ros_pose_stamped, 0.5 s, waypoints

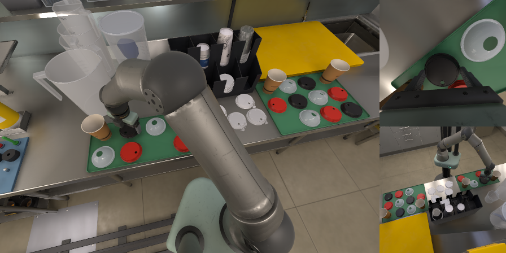R 234 554 40, 0 8 -100, -1 -100 -8, 88. Base. Head 20 60. Camera -5 173 672, 46 17 -87, 35 -94 0
pose: {position: {x: 0.2345, y: 0.5536, z: 0.0404}, orientation: {x: -0.999, y: 0.005, z: -0.001, w: 0.041}}
gripper: {position: 0.0876}
base: {forward: 0.0000, left: 0.0000, turn_left: 0.000}
head: {pan: 0.355, tilt: 1.052}

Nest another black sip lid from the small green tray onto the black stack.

pose: {position: {x: 0.2576, y: 0.5376, z: 0.1415}, orientation: {x: -0.997, y: 0.052, z: -0.009, w: 0.047}}
gripper: {position: 0.0817}
base: {forward: 0.0004, left: -0.0002, turn_left: 0.001}
